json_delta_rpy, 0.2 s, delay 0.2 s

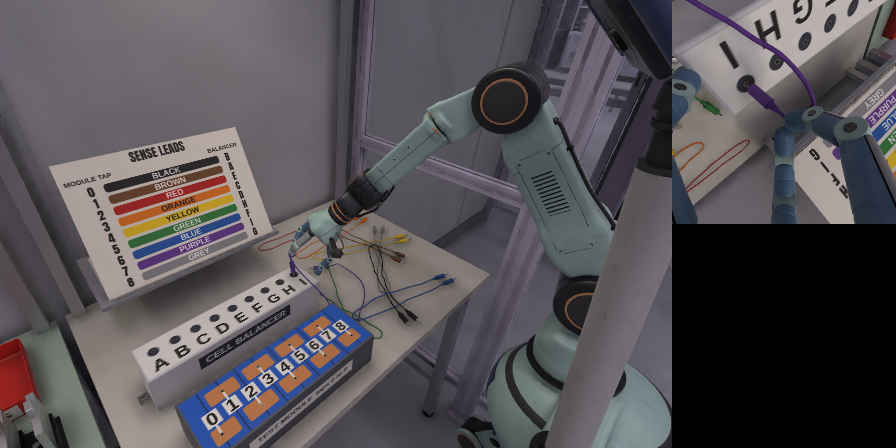R 555 222 175, 46 51 -73, 59 45 67, 50, tips 0 -80 143, 8 5 143, -9 6 143. Base. Camera -48 664 742, 60 -59 -54, -68 -73 3

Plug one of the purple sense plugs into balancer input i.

{"arm": {"position": {"x": -2.3, "y": -2.1, "z": 0.8}, "grip": 0.37, "thumb": {"thumb_x": 0.0, "thumb_y": -1.2, "thumb_z": -1.0}}}
